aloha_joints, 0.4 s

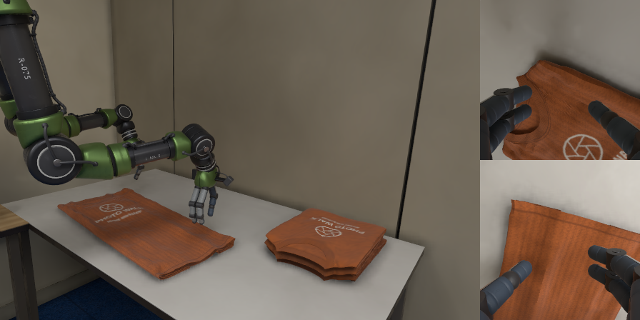R joints 6 3 94 19 -69 145, 527 -242 109, -9 -5 -99, -89 -45 11, 61, tips 0 -40 145, 12 39 147, -12 39 147. L joints 13 11 86 29 -90 103, 535 300 109, -7 17 -98, 41 -89 -19, 62, tips 0 40 145, 12 -39 147, -12 -39 146. Torso joints 721. Base. Camera -35 -1009 510, 65 72 -24, 75 -66 4
[0.232, 0.189, 1.492, 0.501, -1.567, 1.793, 0.49, 0.000, 0.040, 0.145, 0.012, -0.039, 0.147, -0.012, -0.039, 0.146, 0.102, 0.061, 1.645, 0.327, -1.206, 2.528, 0.49, 0.000, -0.040, 0.145, 0.012, 0.039, 0.147, -0.012, 0.039, 0.147, 0.721, 0.000, 0.000, 0.000]

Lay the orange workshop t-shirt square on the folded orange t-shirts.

[0.195, 0.211, 1.467, 0.510, -1.721, 1.520, 0.49, 0.000, 0.040, 0.145, 0.012, -0.039, 0.147, -0.012, -0.039, 0.146, 0.091, -0.002, 1.718, 0.390, -1.241, 2.421, 0.49, 0.000, -0.040, 0.145, 0.012, 0.039, 0.147, -0.012, 0.039, 0.147, 0.721, 0.000, 0.000, 0.000]
